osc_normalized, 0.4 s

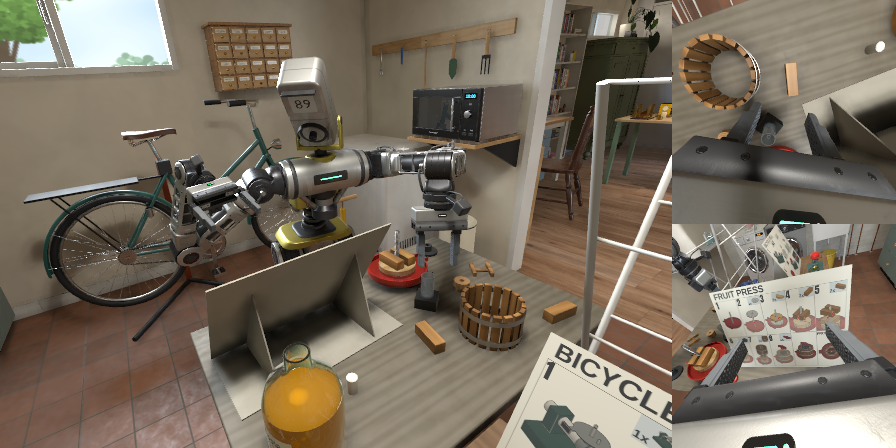R 304 -337 294, 85 33 -41, 35 -94 -3, 110. L 564 48 187, 16 -11 -98, -41 -91 3, 62. Base. Camera 1083 -423 570, -84 37 -39, 43 90 -6

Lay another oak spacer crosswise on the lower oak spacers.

[0.000, 0.000, 0.000, 0.000, 0.000, 0.000, -1.00, 0.089, -0.169, -0.400, 0.066, 0.138, 0.386, -0.05, 0.000, 0.000, 0.000]
